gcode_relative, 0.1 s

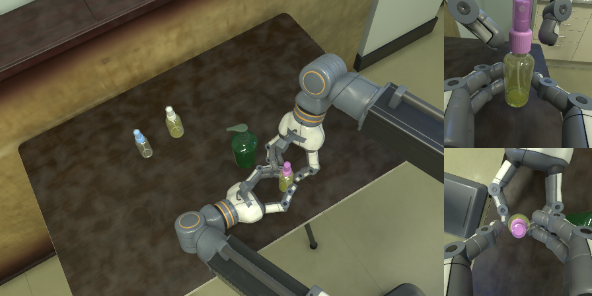R 585 101 146, -13 34 -93, 94 35 0, 34, tips 0 -26 146, 12 25 146, -12 25 147. L 584 106 88, 5 -98 -20, -100 -5 1, 26, tips 0 22 145, 12 -21 146, -12 -22 146. Camera 268 363 983, 46 -17 -87, -50 -86 -9

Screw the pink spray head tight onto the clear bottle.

T1 G91 G1 X0.0 Y0.4 Z-0.6 A-3.9 B-1.0 C0.0 S34.2
T2 G91 G1 X0.0 Y0.0 Z0.0 A0.0 B0.0 C0.0 S11.2
